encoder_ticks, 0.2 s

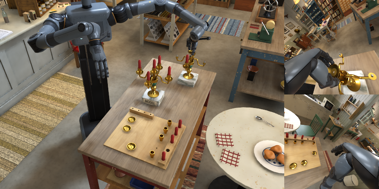R joints 79 44 -47 90 -123 92 -127, 606 -26 423, 0 0 -100, 100 0 0, 96, tips 17 -13 122, 29 106 123, 6 107 125, -18 107 121. L joints 82 99 -111 60 -86 101 -45, 348 677 275, -2 0 -100, 96 -27 -2, 45, tips 16 -13 123, 26 -73 124, 6 -74 125, -14 -43 56. Torso joints 794. Base. Camera 1788 -204 1205, -73 25 -63, 33 95 0
2943,2554,1517,3068,645,3091,598,96,17,-13,122,29,106,123,6,107,125,-18,107,121,2984,3175,785,2731,1068,3192,1537,45,16,-13,123,26,-73,124,6,-74,125,-14,-43,56,794,0,0,2048

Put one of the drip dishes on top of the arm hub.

2943,2554,1517,3067,645,3091,598,96,17,-13,122,29,106,124,6,107,125,-18,107,121,2980,3171,785,2727,1071,3188,1537,30,17,-26,122,26,-68,124,6,-66,123,-14,-43,56,794,0,0,2048
